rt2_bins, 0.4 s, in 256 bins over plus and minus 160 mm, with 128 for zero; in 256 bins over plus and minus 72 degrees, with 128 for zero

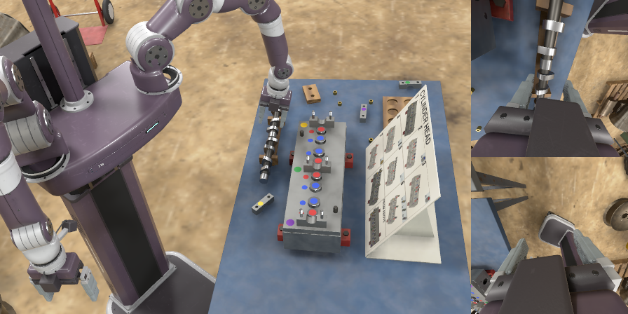R 283 -333 231, 1 0 -100, -79 -61 0, 94. L 169 509 76, -18 -11 -98, -84 -49 21, 61. Base. Camera 1046 -472 1196, -53 48 -69, 75 65 -12

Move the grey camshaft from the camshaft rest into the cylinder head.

0 128 128 128 128 128 128 0 128 128 114 129 127 128 91 128 128 128
